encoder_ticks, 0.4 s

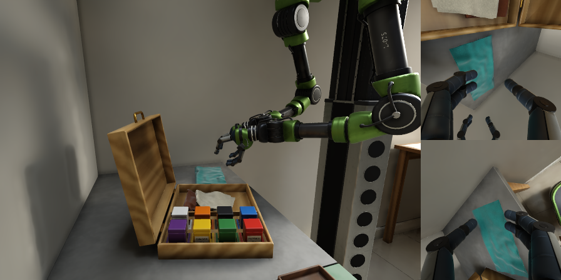R joints -30 -36 111 -81 -52 -88, 356 -239 102, 48 -28 -83, -78 29 -55, 47, tips 0 -33 146, 12 32 147, -12 31 147. L joints -50 -24 105 -89 -28 -77, 402 -34 134, 58 -35 -73, 74 -15 66, 47, tips 0 33 145, 12 -32 147, -12 -32 147. Torso joints 757. Base. Camera 529 827 399, -8 -97 -22, -100 9 0
1711,1637,3312,1131,1456,1046,47,0,-33,146,12,32,147,-12,31,147,1479,1779,3241,1030,1727,1177,47,0,33,145,12,-32,147,-12,-32,147,757,0,0,2048

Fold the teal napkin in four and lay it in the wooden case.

1700,1681,3324,1247,1343,1136,49,0,-34,146,12,33,147,-12,33,147,1626,1848,3189,869,2045,1202,49,0,34,145,12,-32,147,-12,-32,147,757,0,0,2048
